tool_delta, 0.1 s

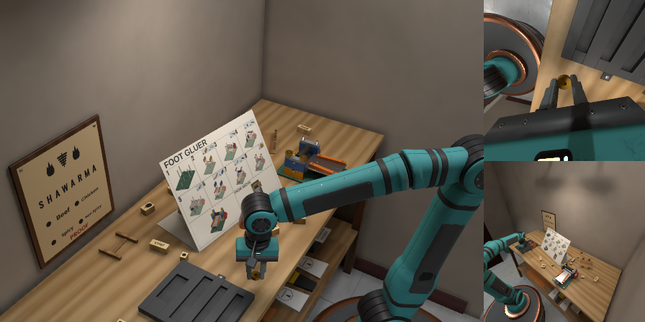R 58 1054 937, 0 100 0, -100 0 -2, 24. Base. Camera 1110, 1 58 81, 100 -2 0

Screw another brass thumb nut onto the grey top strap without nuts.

R501500493500500474490 B500500500
